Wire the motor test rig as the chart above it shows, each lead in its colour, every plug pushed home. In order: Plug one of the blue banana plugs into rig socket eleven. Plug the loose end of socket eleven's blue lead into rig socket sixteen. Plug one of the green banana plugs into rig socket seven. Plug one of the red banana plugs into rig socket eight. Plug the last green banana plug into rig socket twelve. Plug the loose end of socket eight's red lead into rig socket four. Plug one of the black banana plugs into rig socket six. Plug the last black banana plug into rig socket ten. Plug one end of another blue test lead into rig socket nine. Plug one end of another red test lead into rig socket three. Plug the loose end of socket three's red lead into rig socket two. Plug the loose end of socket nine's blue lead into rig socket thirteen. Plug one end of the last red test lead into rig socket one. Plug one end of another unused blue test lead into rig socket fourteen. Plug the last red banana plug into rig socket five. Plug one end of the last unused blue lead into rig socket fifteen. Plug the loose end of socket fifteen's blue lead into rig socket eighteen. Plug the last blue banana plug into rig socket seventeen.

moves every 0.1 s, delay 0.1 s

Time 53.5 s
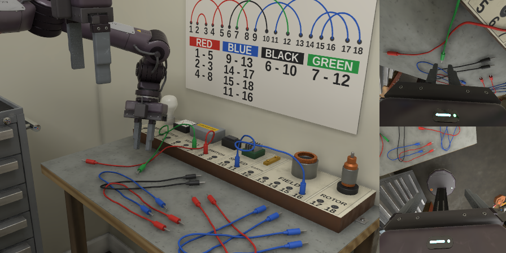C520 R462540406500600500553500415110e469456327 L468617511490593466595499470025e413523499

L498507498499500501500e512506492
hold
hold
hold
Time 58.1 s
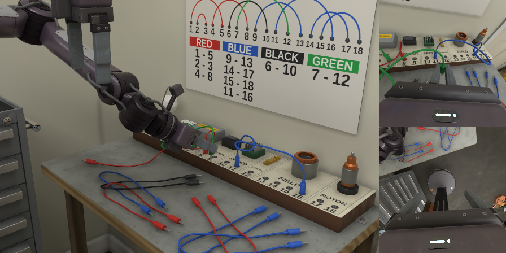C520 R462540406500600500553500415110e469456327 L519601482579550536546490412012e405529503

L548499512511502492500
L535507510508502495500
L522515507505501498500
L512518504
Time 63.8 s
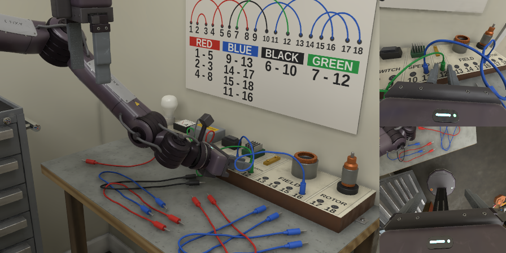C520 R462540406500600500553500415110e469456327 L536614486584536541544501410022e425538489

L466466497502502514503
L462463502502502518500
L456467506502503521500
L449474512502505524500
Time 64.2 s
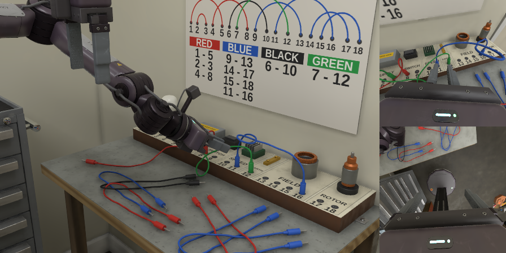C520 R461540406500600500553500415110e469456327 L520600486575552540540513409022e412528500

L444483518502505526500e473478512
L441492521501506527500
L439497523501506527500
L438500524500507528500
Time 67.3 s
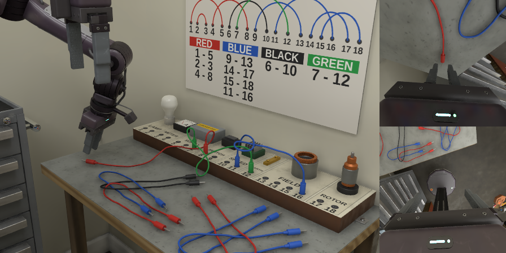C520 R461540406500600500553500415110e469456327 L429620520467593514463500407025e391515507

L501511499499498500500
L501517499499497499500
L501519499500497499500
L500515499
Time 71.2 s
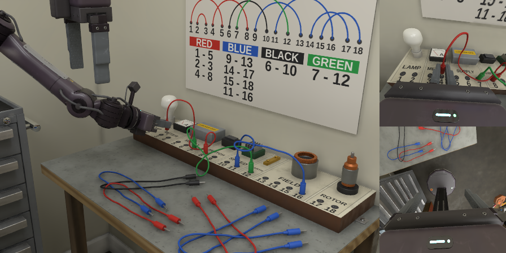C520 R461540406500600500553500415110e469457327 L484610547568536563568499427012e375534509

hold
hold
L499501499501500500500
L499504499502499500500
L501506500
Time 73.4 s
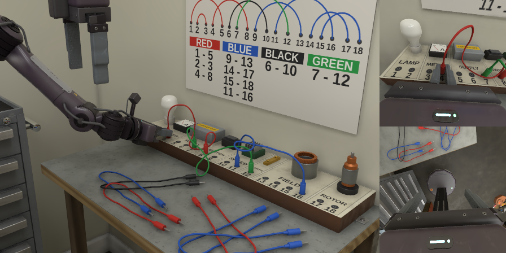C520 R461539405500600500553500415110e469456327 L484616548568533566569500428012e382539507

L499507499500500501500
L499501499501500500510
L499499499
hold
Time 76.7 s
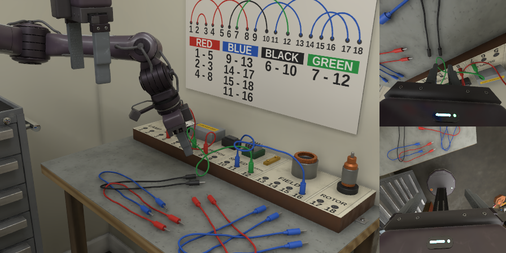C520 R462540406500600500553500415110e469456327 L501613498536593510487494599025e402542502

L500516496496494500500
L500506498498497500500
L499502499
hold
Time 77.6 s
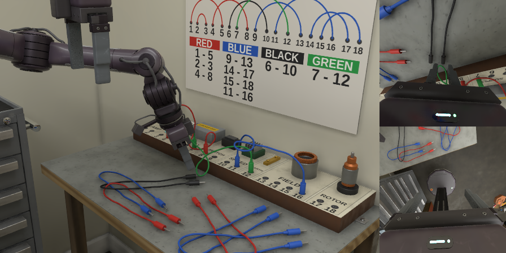C520 R461540406500600500553500415110e469456327 L501622497534594508478500598025e403546500

L500519500
L499516499
L499509499
L499504499
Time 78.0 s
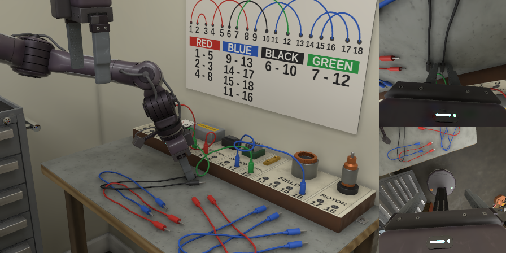C520 R461540406500600500553500415110e469456327 L501629498535593509476500597025e403549499

hold
hold
L500500499500500500476
hold
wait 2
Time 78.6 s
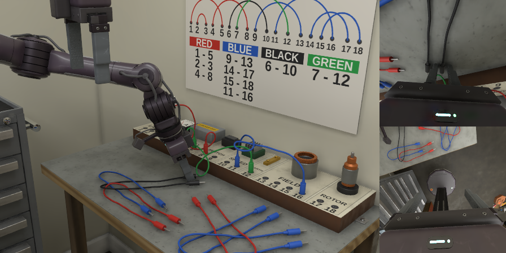C520 R461540406500600500553500415110e469456327 L501630498535593509476500597024e403550498

L499500499
hold
hold
hold
L497499497
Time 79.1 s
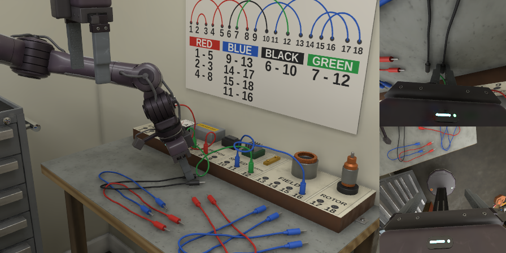C520 R461540406500600500553500415110e469456327 L501630498535593509476500597012e403550498

L493498495
L488493494
L484486493501501500500
L484477497505509498500
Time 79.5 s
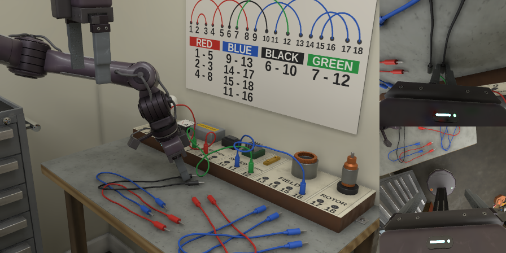C520 R462540406500600500553500415110e469456327 L497628496535593509477500597012e401550500

L487472503510519497500
L491474510517529496500
L493479514523536496500e476482511
L493482515527538496500e473482510
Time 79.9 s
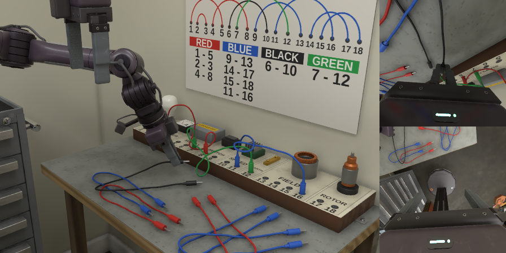C520 R461540406500600500553500415110e469456327 L492618498543589514510480598012e391545504

L493484515529538496500
L492486514530537497500
L491486514532536499500
L490488513534535500500
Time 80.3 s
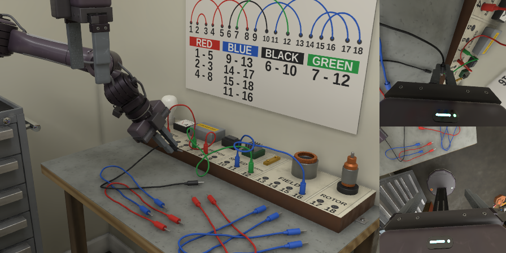C520 R461540406500600500553500415110e469456327 L489611505558579522555442561012e378538508

L490489513535534500500
L490490513536532501500
L491490514538530502500
L495490515539527503500
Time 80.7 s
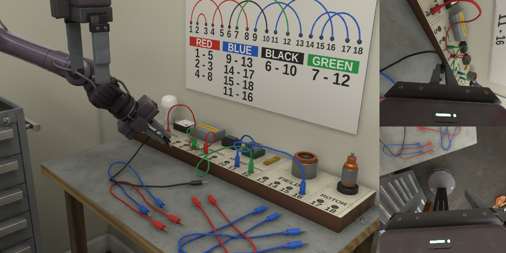C520 R461540406500600500553500415110e469456327 L485607512570565529570429492012e366534508

L499490517539526503500e493494500
L505490521540524504500e502496501
L512489524540522505500e507501501
L521491527539519505500e518504502
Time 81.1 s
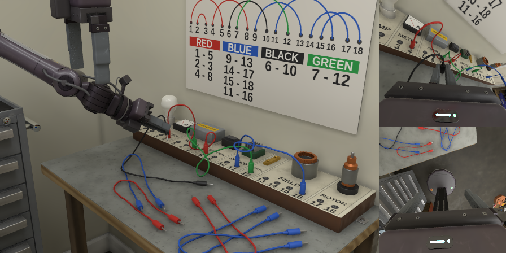C520 R461540406500600500553500415110e469457327 L485603521579550536559457431012e362532508

L526495528536516505500e526506502
L522503521526511504500
L515513512515506502500
L508517505507502500500
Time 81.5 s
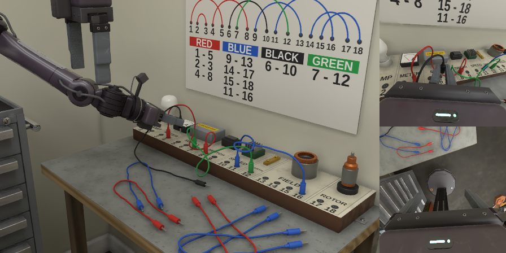C520 R462540406500600500553500415110e469456327 L495603531584538539543497410012e371534508

L504516501
L502511499500500500500
L501506499
L500502499
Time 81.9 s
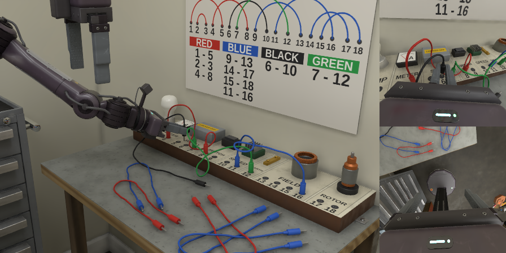C520 R461540406500600500553500415110e469456327 L497609533584537539542500409012e376538508

L500500499
L500499499
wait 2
L500501499
L501504499501500499500
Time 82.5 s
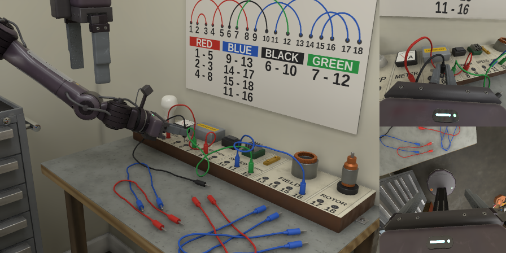C520 R461540406500600500553500415110e469456327 L497610533584537540543500409012e377539508

L503506500
L503507500
L501507499
L499507499
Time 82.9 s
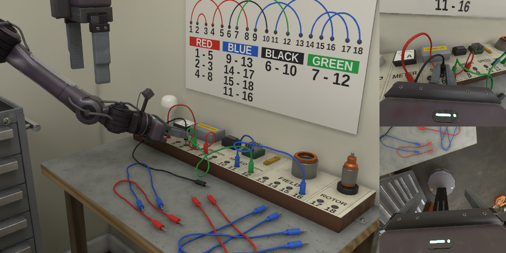C520 R461540406500600500553500415110e469456327 L498613533584536540542500409012e379540507

hold
L499503499
hold
hold
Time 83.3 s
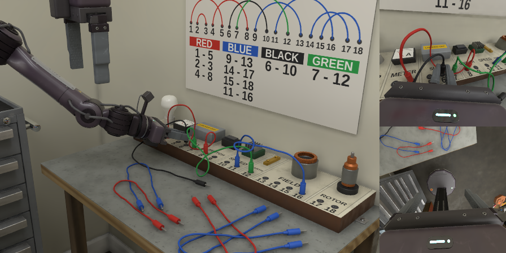C520 R461540406500600500553500415110e469456327 L498614533585535540543500409012e380542507

L499504499
L499507499
L500509499
L500512499
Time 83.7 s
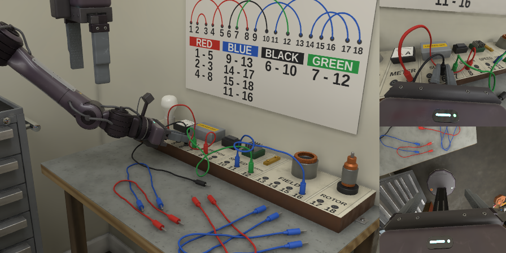C520 R461540406500600500553500415110e469456327 L498615533585535540543500410012e380542506

L500514499
L500513499
L499513499499500502500
hold
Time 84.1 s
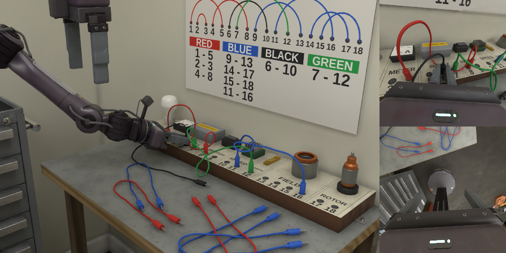C520 R461539406500600500553500415110e469456327 L498617533585534540543500410012e382544506

hold
L499506499500500502500
L499501499500500500510
L499499499
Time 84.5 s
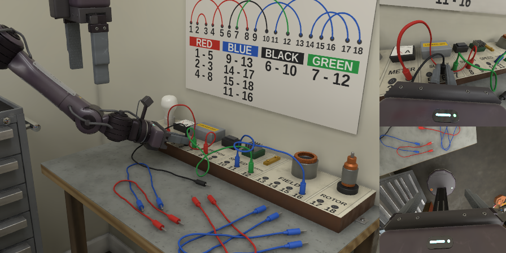C520 R461540406500600500553500415110e469456327 L498617533585533541543500410012e382544506

hold
hold
hold
hold
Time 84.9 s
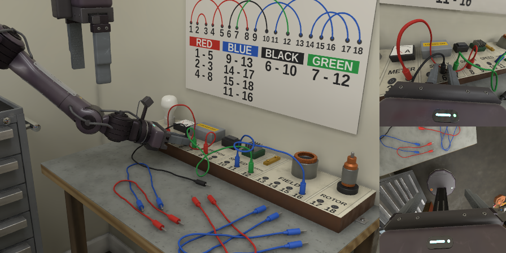C520 R462540406500600499553500415110e469456327 L499617533585533540543500410022e381544506

hold
L500499499
hold
hold
L496498497
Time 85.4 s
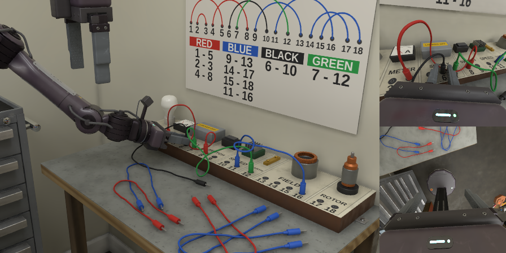C520 R461540406500600500553500415110e469456327 L498617533585533540543500410022e381544506

L491496494
L480494489
L471491484499500500500
L466484480494499500500e468484503
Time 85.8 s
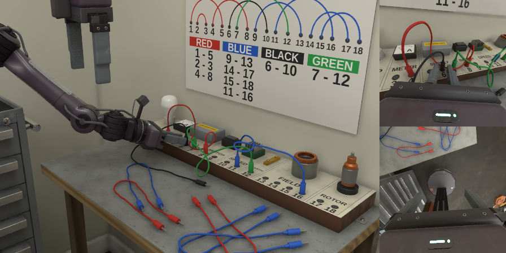C520 R461540406500600500553500415110e469456327 L494616531585533540543500410022e377542507

L468475477488497500500e464477502
L478465477479494501500
L490459478470491501503
L502464478464488502500
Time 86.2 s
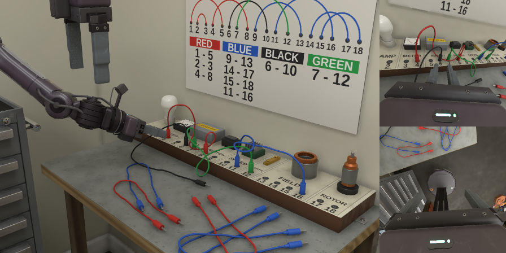C520 R461540406500600500553500415110e469456327 L481606522583541538547483414022e361533507

L510476477461485503500
L516486476460482505500
L520493476461480506500
L522498477462477508500e546496506
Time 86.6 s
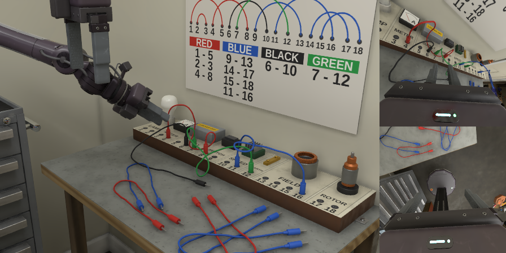C520 R461540406500600500553500415110e469456327 L484595512574562525564445447025e361528508

L523501476463476509500
L523501476465475510500
L522505476466473512500
L522511476468472514500
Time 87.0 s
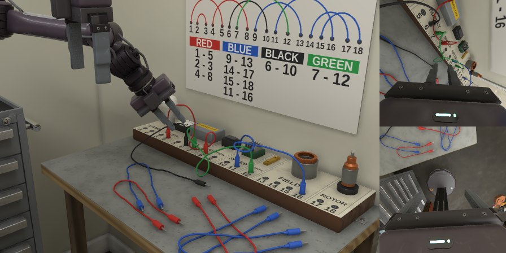C520 R461540406500600500553500415110e469456327 L495595503559580508580440507025e381527509

L521518477470472516500
L518528479473472516500
L515536481477474515500
L510539487484480512500
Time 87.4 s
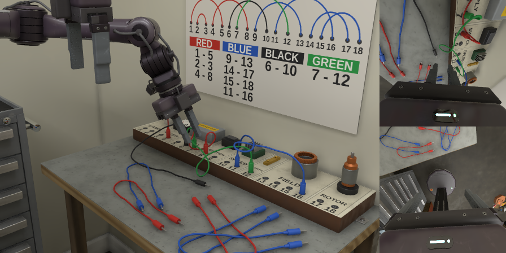C520 R461540406500600500553500415110e469456327 L504603493540591489575475562025e403532504

L505535493490486509500
L501525496494492506500
L500514498497496503500
L499507499
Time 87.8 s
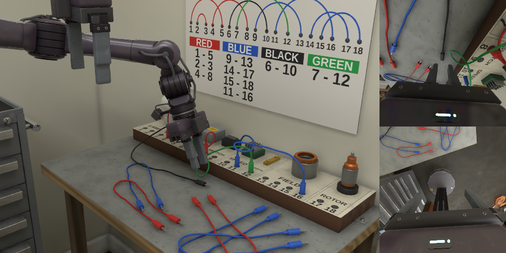C520 R462540406500600500553500415110e469456327 L508618489529593479560499580025e415538496

hold
hold
hold
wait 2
L499505499
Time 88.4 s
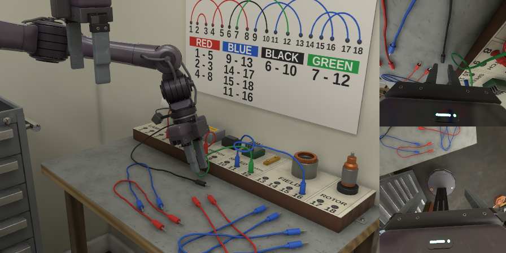C520 R461540406500600500553500415110e469456327 L508620489529593479559500581025e415539495

L499511499500499499500
L499517499
L498519500
L499516500
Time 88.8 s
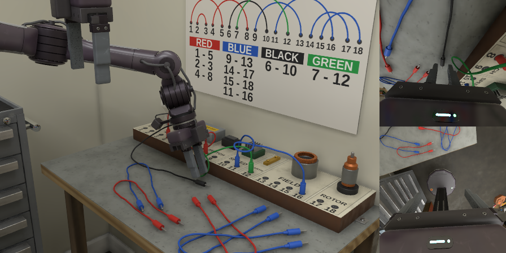C520 R461540406500600500553500415110e469456327 L508625489530593479559500581025e415541495

L499510499
hold
L499500499
hold
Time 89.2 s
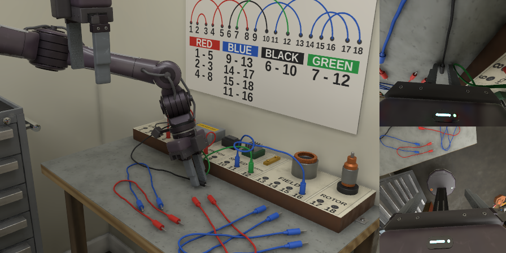C520 R461540406500600500553500415110e469456327 L507630489530593479559500581025e416544494

L499499499499500500475
hold
hold
hold
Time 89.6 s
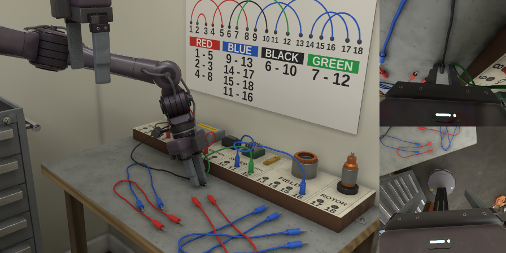C520 R461540406500600500553500415110e469456327 L507630489530593478559500581025e416544494

hold
hold
hold
hold
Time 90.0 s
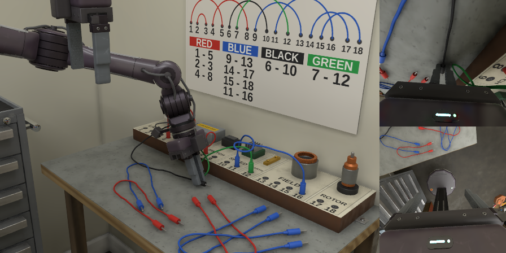C520 R461540406500600500553500415110e469456327 L507630489530593478559500581011e416544494

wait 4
L499500499e503496499
Le503496499
hold
hold
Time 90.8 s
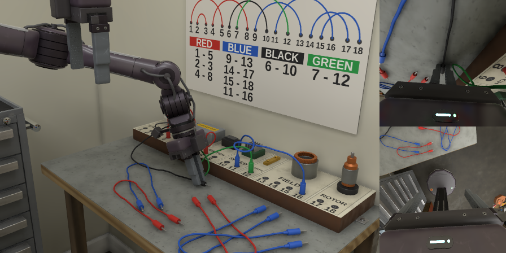C520 R461540406500600500553500415110e469456327 L507630489530593478559500581011e416543494

L499496499
L499489499502501499500
L501477500507505497500
L503467502514511495500
L506463504523518492500
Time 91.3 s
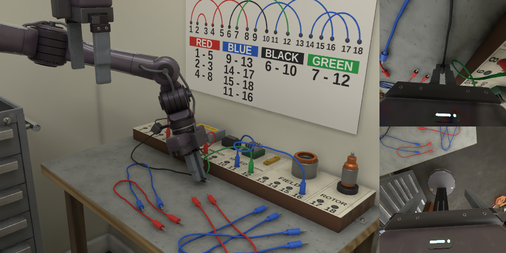C520 R462540406500600500553500415110e469456327 L508625489531593482561495579011e414540496

L509466506531524491500
L509473505536526493500
L509479503538526495500
L508484501538525497500
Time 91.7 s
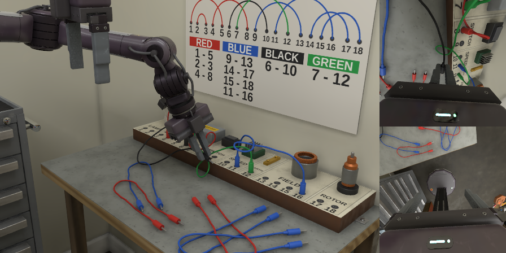C520 R461540406500600500553500415110e469456327 L511611492540591510580459545011e412531499

L506487500539523500500
L505489500540522503500e520487488
L505490499541520505500e527486483
L505491499541518507500
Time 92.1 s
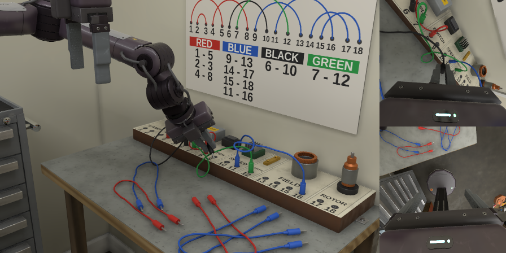C520 R461540406500600500553500415110e469456327 L514605493551574544586451485011e417525497

L505493500541515509500
L506500502538512510500
L507508504533509510500
L508516507520505506500
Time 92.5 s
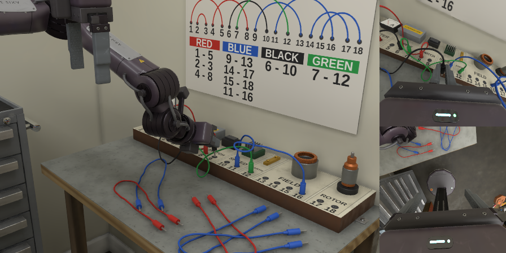C520 R461540406500600500553500415110e469456327 L517604493556547568581485443011e430524486

L507520509
L507513512
L509503513
L509498513e499501500
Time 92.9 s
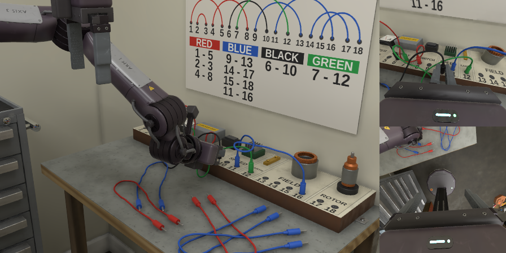C520 R462540406500600500553500415110e469456327 L521611497557537573579500439011e436528479

L508498511500500500500e499503500
L505499508
L503499505
hold
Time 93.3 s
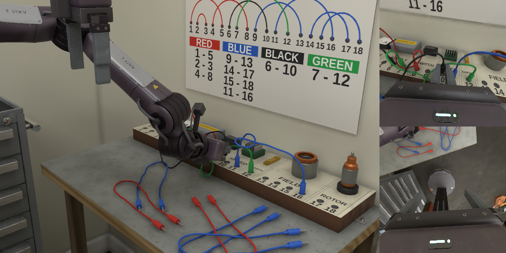C520 R462540406500600500553500415110e469456327 L525610502557537573579500439011e436528479

hold
hold
hold
hold
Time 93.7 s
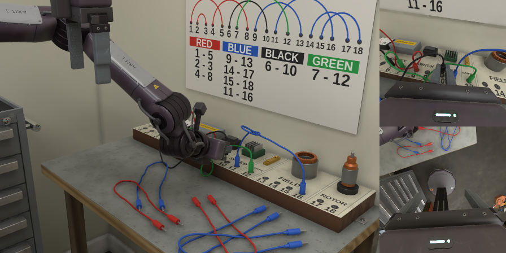C520 R462540406500600500553500415110e469456327 L525610502557537573579500439011e436528479

hold
hold
L499499500
L499499501
hold
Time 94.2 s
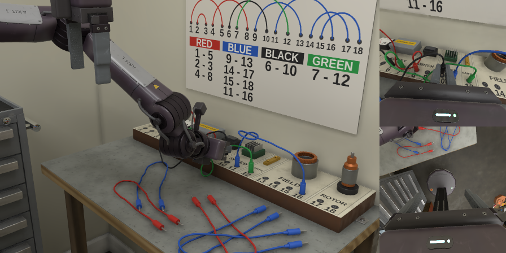C520 R462540406500600500553500415110e469456327 L525610503557537573579500439011e436528479

L499499500
hold
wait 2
L499500499
L500502500501500500500e500507498
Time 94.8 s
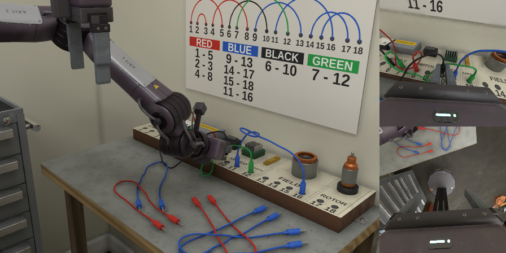C520 R462540406500600500553500415110e469456327 L525610503557537573579500439011e436528479

L502504501e499510500
L502506503e499510499
L500508502
L498508500
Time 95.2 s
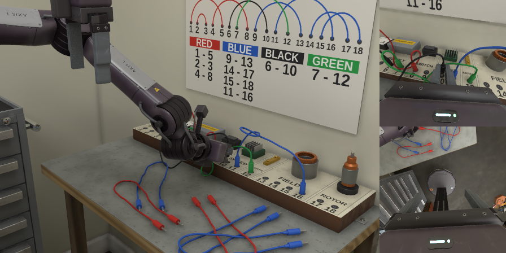C520 R462539406500600500553500415110e469456327 L526612503557536574579500439011e435531479

L498505499
hold
hold
hold
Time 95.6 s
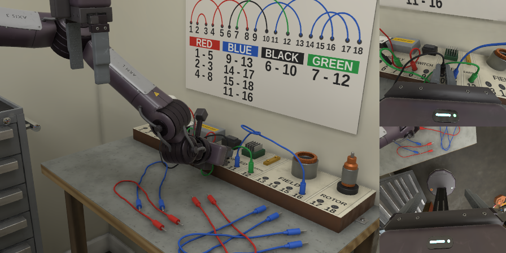C520 R461540406500600500553500415110e469456327 L526614503557535574579500439011e435532478

L498507499
L499510499
L499512499
L498512499
L498515499
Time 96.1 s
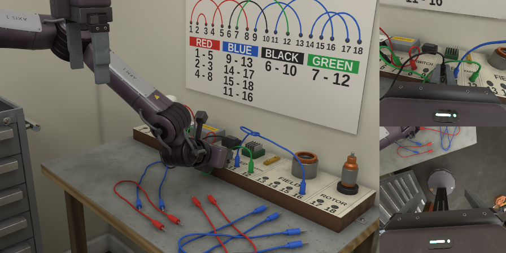C520 R461539405500600500553500415110e469456327 L527615503557535574579500439011e436534477

L498517499
L498517499
hold
hold
